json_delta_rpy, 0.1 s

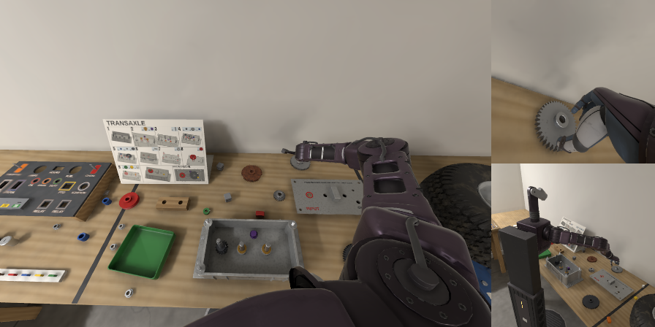R 536 -470 63, 9 -12 -99, 62 -77 15, 30, tips 13 10 105, 13 68 105, 5 37 62, -8 34 56, -18 33 50. Base. Head -20 50. Camera 123 -30 670, 60 -22 -77, -34 -94 0

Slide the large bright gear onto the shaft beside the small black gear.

{"arm": {"position": {"x": -0.1, "y": -0.4, "z": -9.0}}}
